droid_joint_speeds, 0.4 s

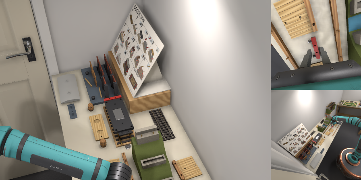R joints 39 12 97 0 71 67, 603 -446 35, 0 0 -100, 96 -29 0, 29. Base. Camera 353 -1095 1243, 34 67 -66, 87 -48 -4

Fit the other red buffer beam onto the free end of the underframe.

[0.00, 0.01, 0.03, 0.00, -0.04, 0.00, 0.73, 0.000, 0.000, 0.000]
